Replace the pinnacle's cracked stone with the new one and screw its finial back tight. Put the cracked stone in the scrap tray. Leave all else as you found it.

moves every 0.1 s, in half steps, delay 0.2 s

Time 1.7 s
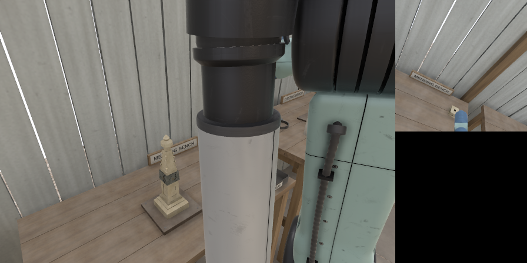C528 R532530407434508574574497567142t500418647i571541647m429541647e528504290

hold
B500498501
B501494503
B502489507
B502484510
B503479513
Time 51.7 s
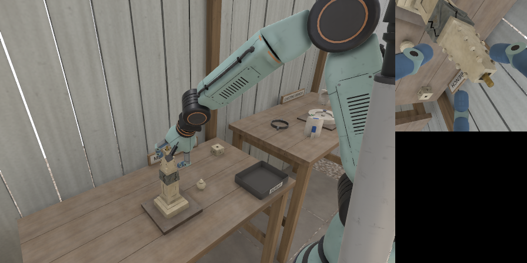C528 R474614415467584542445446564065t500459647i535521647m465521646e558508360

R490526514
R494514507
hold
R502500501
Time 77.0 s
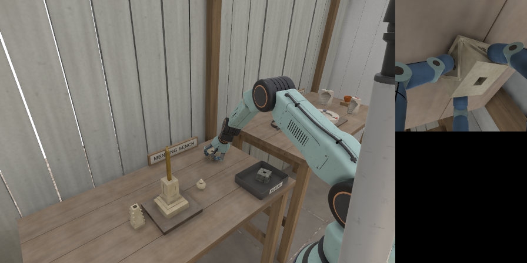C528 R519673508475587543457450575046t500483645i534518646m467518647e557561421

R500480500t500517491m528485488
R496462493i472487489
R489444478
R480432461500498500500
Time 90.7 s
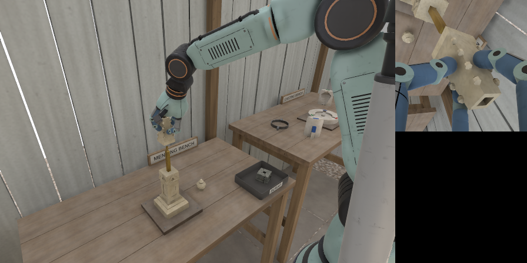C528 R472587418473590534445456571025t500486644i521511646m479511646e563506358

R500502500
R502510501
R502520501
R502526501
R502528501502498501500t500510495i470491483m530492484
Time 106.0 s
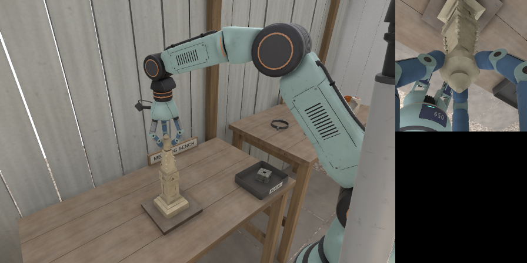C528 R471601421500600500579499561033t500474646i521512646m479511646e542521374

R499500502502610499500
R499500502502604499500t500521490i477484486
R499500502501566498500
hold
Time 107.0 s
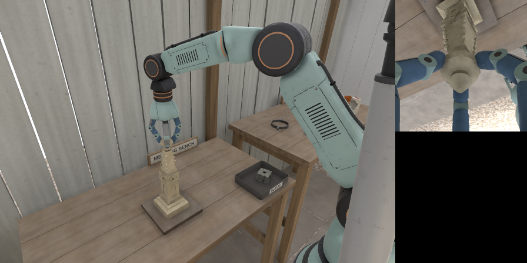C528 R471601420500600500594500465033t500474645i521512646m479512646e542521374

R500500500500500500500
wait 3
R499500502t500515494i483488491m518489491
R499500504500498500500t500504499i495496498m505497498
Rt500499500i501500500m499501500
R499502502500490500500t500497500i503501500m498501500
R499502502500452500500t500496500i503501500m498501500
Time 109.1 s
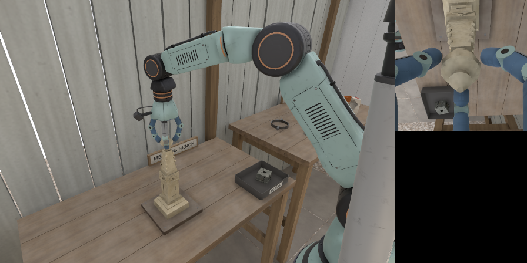C528 R471601420500600501480499598046t500469647i527516647m473516647e542521374

R500500500498392501500
R500500500499390502500
R498500499499390502500
R500498500500390500500
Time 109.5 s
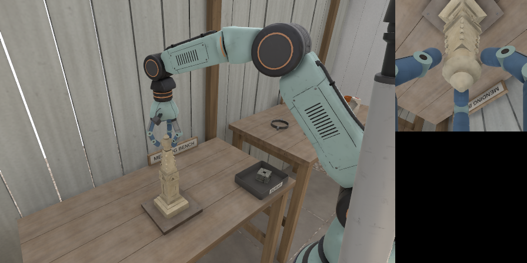C528 R471601421500600500414500551046t500469647i527516647m473516647e542521374

R500500500500390500500
R500500500498390499500
R500500500498392499500
R500500500499390502500
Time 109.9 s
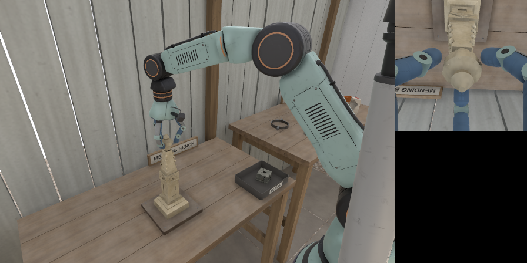C528 R471601420500600500404500471046t500469647i527516647m473516647e542521374

R500500500499388502500
R500498500500390500500
R500500500498390499500
R498500499498390501500
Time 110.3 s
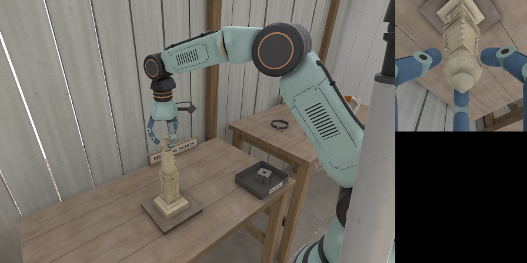C528 R471601421500600500457500410046t500469647i527516647m473516647e542521374

R500500500499392502500
R500498500499390502500
R500500500500396500500
R500500500500438500500
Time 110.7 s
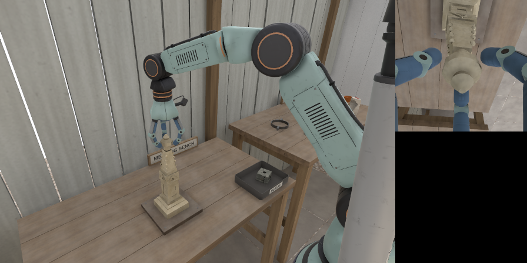C528 R471601420500600500538500408047t500469647i527516647m473516647e542521374

R500500500500478500500
hold
hold
Rt500505500i496498500m504497500
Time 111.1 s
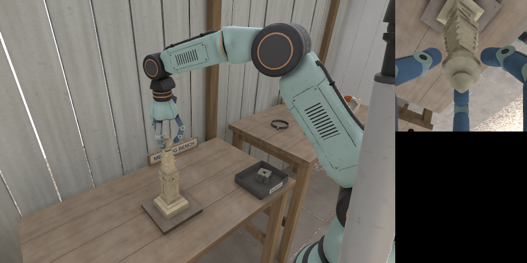C528 R471601420501600501571500429047t500469647i527516647m473516647e542521374

hold
Rt500506500i496498500m504497500
Rt500505500i496497500m505497500
Rt500501500i496497500m501500500
Rt500502499i499499499m502499499
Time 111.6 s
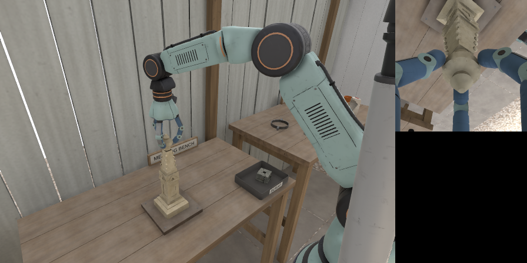C528 R471601420501600501571500429038t500473647i524514647m476514647e542521374

Rt500512495i487493494m514492493
Rt500520491i478487488m524486487
R500500500500508500500t500520491i477487488m525486487
R500500500500546500500m524486487
R500500500500588500500
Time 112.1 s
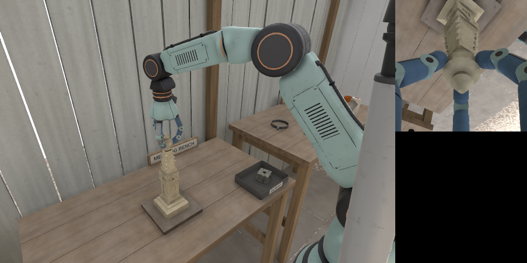C528 R471601421501600501570500429034t500476646i522513646m478513646e542521374

R500498500500606500500
R500498500501610498500t500522490i474486485m526483485
R500500500502610499500t500524488i471485482m528482482
R500500500502610499500t500526486i468483479m531480479
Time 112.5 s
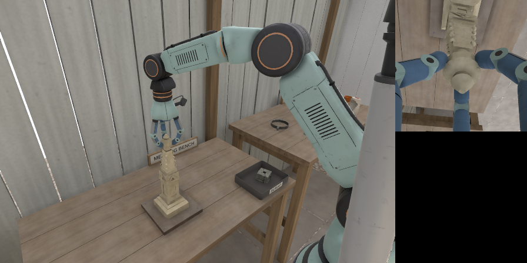C528 R471601420500600500523500403034t500476646i522512646m478513646e542521374

R500498500500608500500
R498498499500612500500
R498498499502610499500
R498498499502610499500
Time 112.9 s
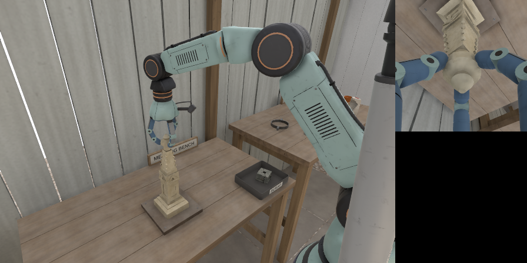C528 R471601420500600500443500418033t500476646i522512646m479513646e542521374

R498500499500610500500
R498500501500612500500
R498498501501612498500
R498498501501612498500
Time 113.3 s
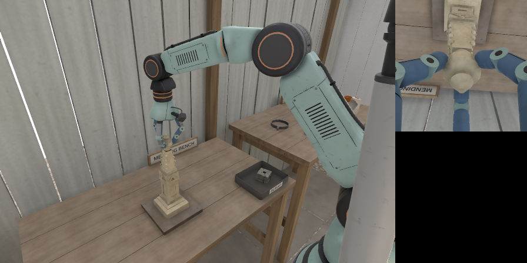C528 R471601420500600500401500486033t500476646i522512646m479513646e542521374

R499500502502610499500
R499498502502610499500
R499498502501610498500
R499500502500610500500
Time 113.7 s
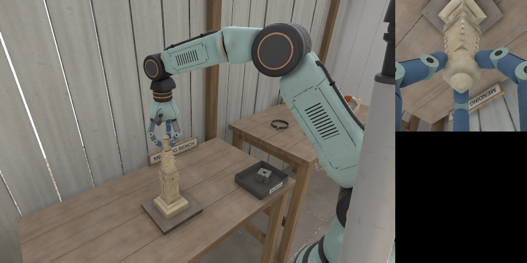C528 R471601420500600500424500565033t500476646i522512646m479512646e542521374

R499498502502610501500
R499498502502610499500i468485480m530480480
R499500502501610498500
R501498502501612498500
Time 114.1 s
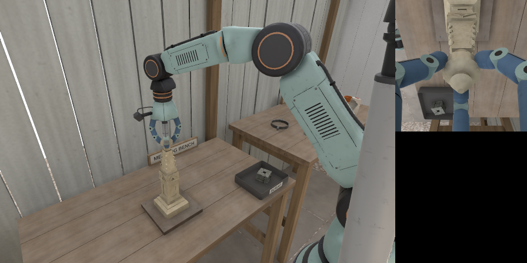C528 R471601420500600500497500600033t500476646i522512646m478512646e542521374

R501498502501610498500
R501500502502612499500
R502500501502610501500
R502498501502610501500i470483480m532482479
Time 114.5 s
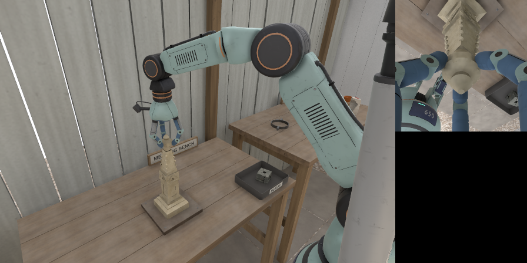C528 R470601420501600500579499562033t500476646i520513645m477512646e541521374

R502498501501612498500
R502500501501604498500
R500500500500564500500
R500498500500524500500
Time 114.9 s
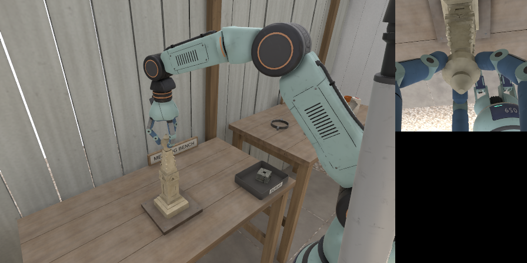C528 R471601420500600500600500494033t500476646i521513646m478512646e542521374

Rt500524488i472484483m529483482
Rt500519491i478488488m524486487
hold
Rt500519492i478487488
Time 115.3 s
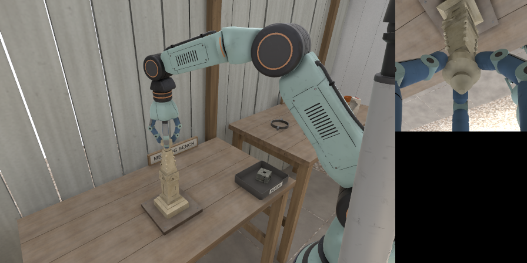C528 R471601420500600500594500465033t500476646i521513646m477512646e541521374

hold
hold
R500498500
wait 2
Rt500510496i488493495m513493495
R500498500500498500500t500499500i499500500m501500500
Rt500498500i502501500m498501500
R500500500500490500500t500496500i503502500m497502500
R500500500500452500500t500495500i505502500m496503500
R500500500500412500500t500495500i505502500
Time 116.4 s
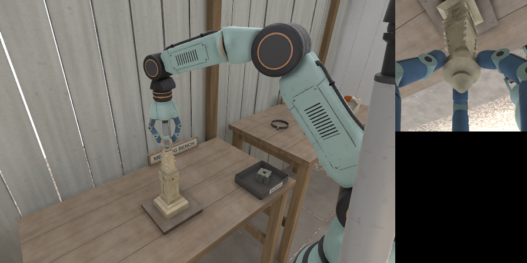C528 R471601420500600500594500467038t500473647i523514646m475513647e542521374

R500500500500394500500t500497500i503501500m498502500
R500500500498392501500
R502500501498392501500m500500499
R502500501499390502500
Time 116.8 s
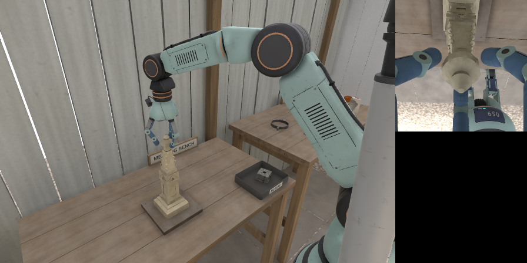C528 R471601420501600501595499531048t500468647i527516646m472516647e541521374

R500500500500390500500
R500500500500388500500
R500500500498390501500
R500500500498390501500
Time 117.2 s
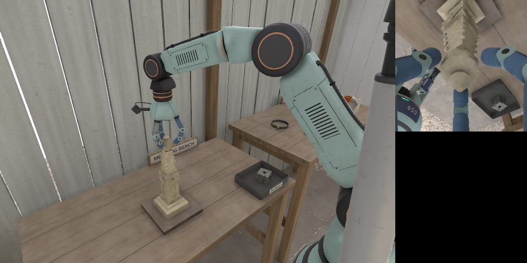C528 R471601420501600501542499591047t500468647i527516646m472516646e542521374

R500500500500390500500
R500500500500392500500
R500500500498392499500
R500500500498390499500
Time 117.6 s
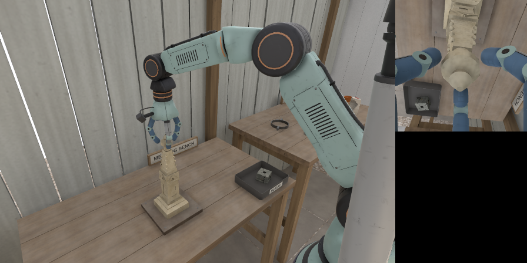C528 R471601420500600501461499592047t500468647i527516646m472516646e542521374

R500500500498392501500
R500500500498390501500
R500500500499388502500
R498500499499390502500
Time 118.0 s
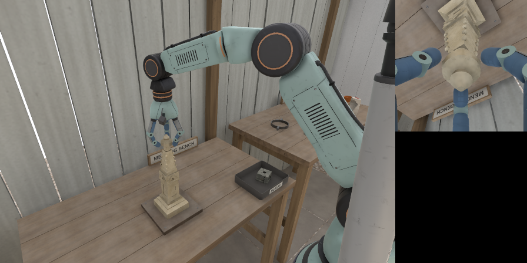C528 R471601420500600500405500533047t500468647i527516646m472516646e542521374

R500500500500392500500
R500500500500390500500
R500500500498390499500
R500500500498390499500
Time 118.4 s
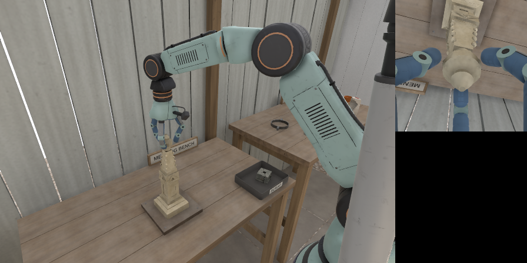C528 R471601420500600501412501452047t500468647i527516646m472516646e542521374

R500500500499390502500
R500500500499388502500
R500500500499390502500
R500500500498390499500
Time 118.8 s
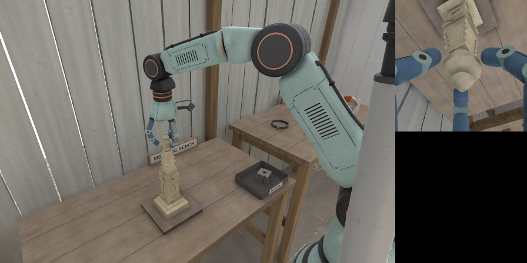C528 R471601420500600500477500403047t500468647i527516646m472516646e542521374

R500500500498392499500
R500500500499398502500
R500500500499438502500
R500500500500478500500
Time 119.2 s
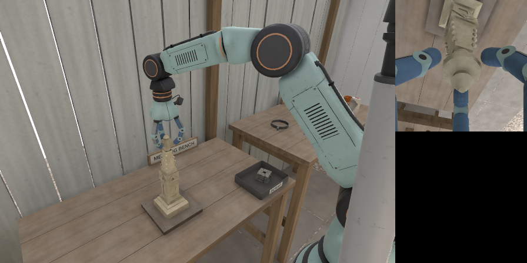C528 R471601420501600500556500417047t500468647i527516646m472516646e541521374

R500500500500496500500
hold
hold
Rt500505500i496498500m504498500
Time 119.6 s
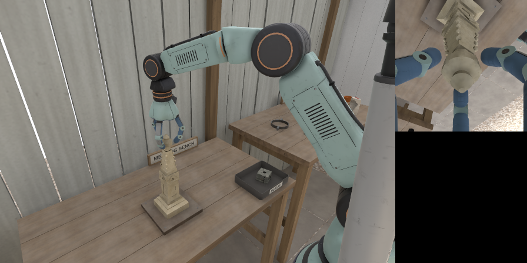C528 R471601420500600500571500429047t500468647i527516646m472516646e541521374

hold
Rt500505500i496498500
Rt500505500i496498500m504498500
Rt500505500i496498500
Rt500501500i500499500m500501500
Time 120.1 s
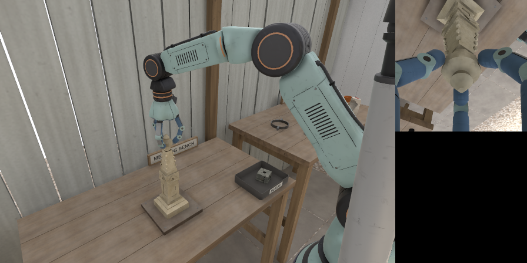C528 R471601420500600500570500429039t500473647i524514646m476514646e542521374

Rt500510496i488493495m512493495
Rt500520490i476486486m524486487
R500500500500508500500t500523488i472484483m527484484
R500500500500546500500
R500498500501588498500t500522489m526484484
R500498500502608499500t500522489i472484483m527483484
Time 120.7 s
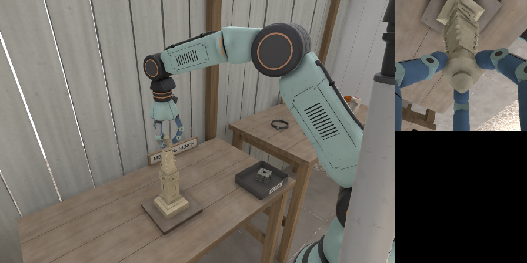C528 R471601421500600500565500424033t500476646i521512646m478513646e542521374

R500498500502610499500t500525487i470483480m530482481
R500498500502610501500i469483480m529481481
R500498500500612500500
R500498500501610498500
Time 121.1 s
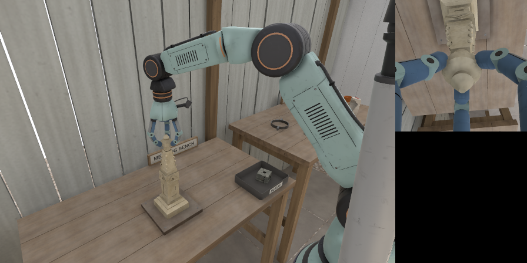C528 R471601421501600500491500400033t500477646i522512646m479513645e541521374

R498498499501608498500
R498498499502610499500
R498498501502610499500
R498498501502610501500
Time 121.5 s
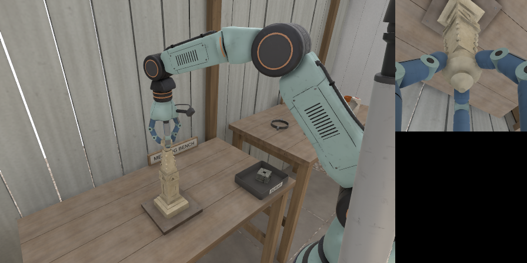C528 R471601420500600500421500439033t500476646i522512646m479513645e542521374

R499498502502612501500
R499498502501610498500
R498500501501610498500
R499498502501610498500
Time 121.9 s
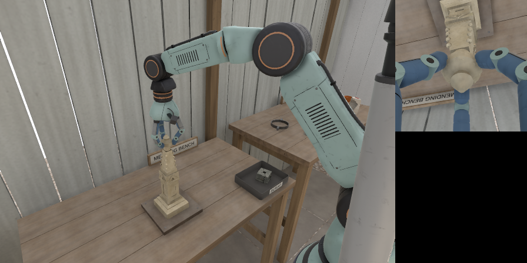C528 R471601420500600501402500519033t500476646i522512646m479513645e542521374

R499498502502612501500i468485480
R499498502502610499500
R499498502501610498500
R499500504500610500500
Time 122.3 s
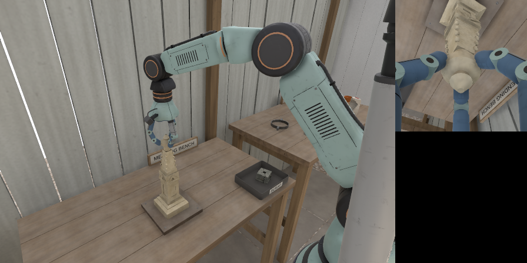C528 R471601420500600501448500585033t500476646i521512646m478513645e542521374

R501498502502610501500
R501498502502610499500
R501500502501610498500
R501498502501610498500
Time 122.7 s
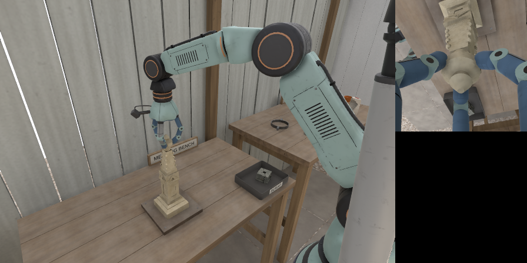C528 R471601420500600501528499596033t500476646i521512645m478512645e542521374

R501498502501610498500
R502500501502612501500
R502498501502610501500
R502498501501610498500
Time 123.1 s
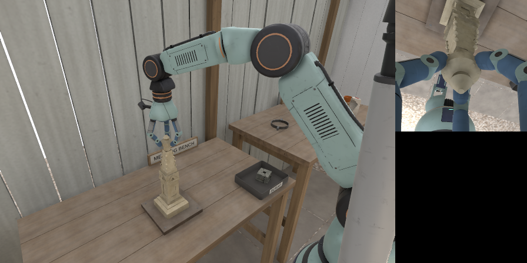C528 R470601420501600500590499544033t500476646i521512645m478512646e541521374

R500500500501602498500
R500498500501564498500
R500498500500524500500
hold
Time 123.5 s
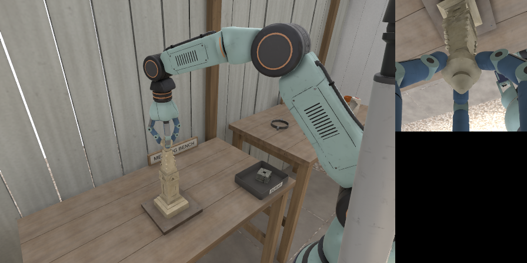C528 R471601420500600500595500469033t500476646i521513645m478512646e541521374

hold
R500498500500498500500t500519491i476487487m523485487
Rt500507498i491495497m509495497
R500498500500498500500t500499500i501500500m499501500
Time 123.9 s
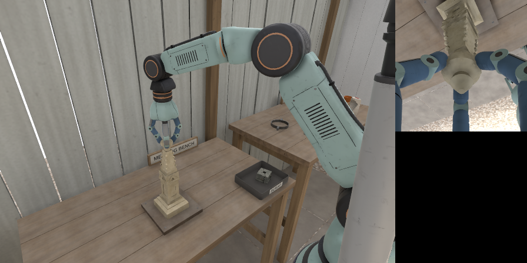C528 R471601421500600500594500465033t500476646i521513645m478513646e541521374

R500500500500490500500t500497500i503501500m498501500
R500500500500452500500t500496500i504502500m497502500
R500500500500412500500
R500500500500394500500t500498500
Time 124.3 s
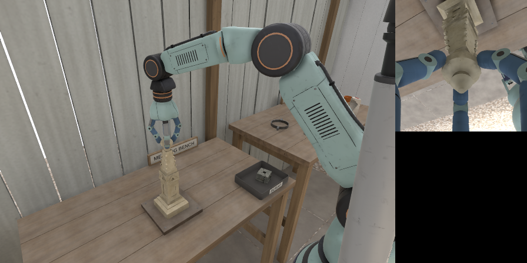C528 R471601421500600500598500480040t500473646i524514646m475514646e541521374

R500500500498390499500t500498500
R500500500498390501500t500498500i501501500
R500500500498390501500t500498500i502501500m499501500
R502500501499390502500
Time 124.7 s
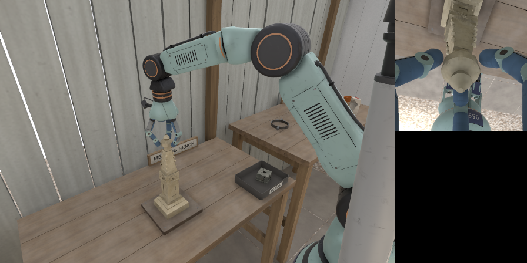C528 R471601420501600500587499550044t500470646i525515646m474515646e541521374

R500500500499390502500
R500500500500390500500
R500500500498390499500
R500500500498392499500
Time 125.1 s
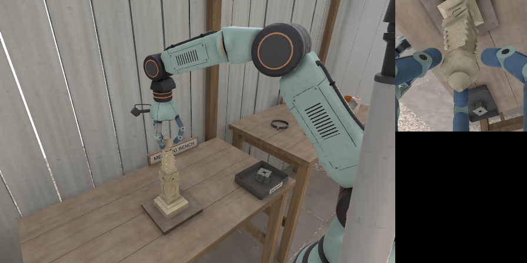C528 R471601421500600501521499598047t500469646i527516646m473516646e542521374

R500500500498390501500
R500500500498390501500
R500500500499390502500
R500500500499390502500
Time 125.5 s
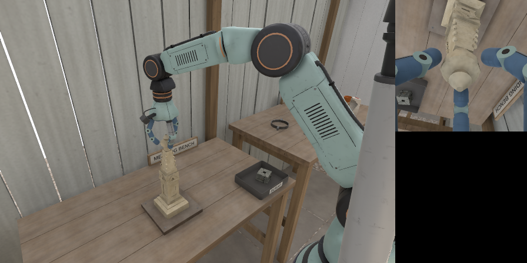C528 R471601420500600500442500582047t500469646i527516646m473516646e541521374

R500500500500388500500
R500500500500390500500
R500500500498392499500
R500500500498390499500
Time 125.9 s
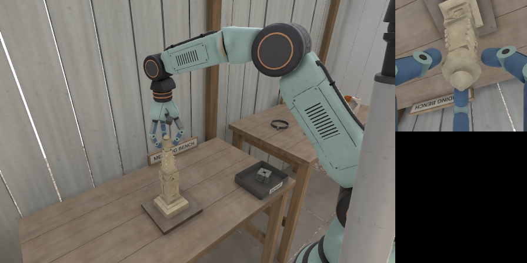C528 R471601421500600501401500512047t500469646i527516646m473516646e542521374

R500500500498388501500
R500500500499390502500
R500500500499390502500
R500500500500390500500
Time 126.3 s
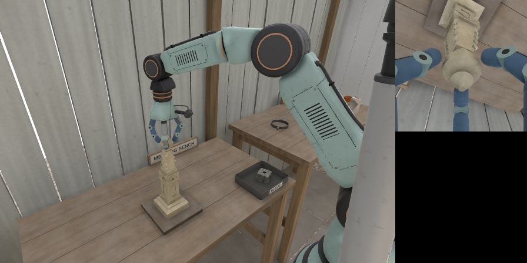C528 R471601421500600500424500434047t500469646i527516646m473516646e541521374

R500500500500390500500
R500500500498392501500
R500500500498390501500
R500500500499390502500
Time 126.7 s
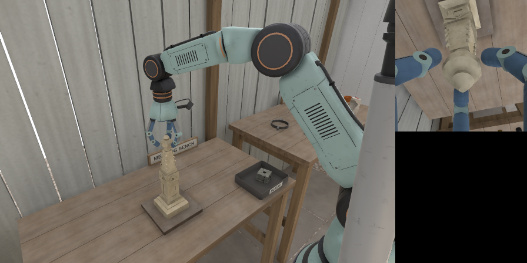C528 R471601420500600500497500400047t500469646i527516646m473516646e541521374

R500500500500398500500
R500500500500434500500
hold
hold
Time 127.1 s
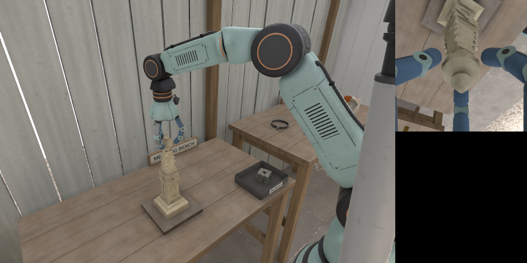C528 R471601421501600500567500426047t500469646i527516646m473516646e541521374

hold
Rt500505500i496498500m504498500
hold
Rt500505500i497498500m504498500
Rt500505500i497497500m504498500
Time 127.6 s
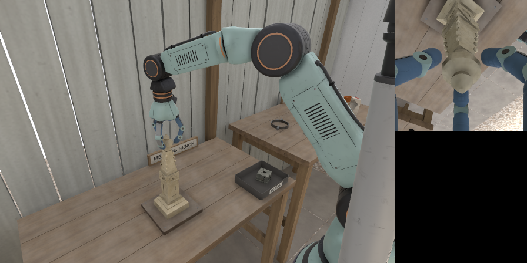C528 R471601421500600500570500429045t500470646i527516646m473515646e541521374

Rt500505500i497498500m499500500
Rt500499500i496498500m499500500
Rt500509496i489494495m513492495
Rt500518492i480488489m524486488
R500500500500524500500t500520491i478487488m525486487
R500500500500568500500
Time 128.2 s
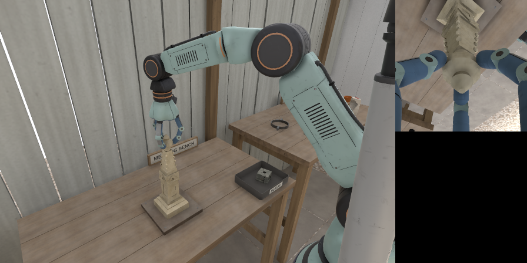C528 R471601421501600500570500429036t500475647i522513646m476514647e541521374

R500498500502600499500
R500498500502608499500t500519491i477487487m524484486
R500500500500610500500t500522489i474485484m527483484
R500500500500610500500t500524487i471484481m529481481
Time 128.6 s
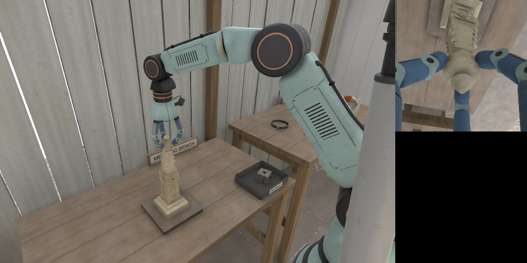C528 R471601421501600501523500403034t500476646i522512646m478514646e541521374

R500498500501610498500t500526487i469483480m530480480
R498498499501610498500
R498498499502610499500t500525487
R498498499502610499500
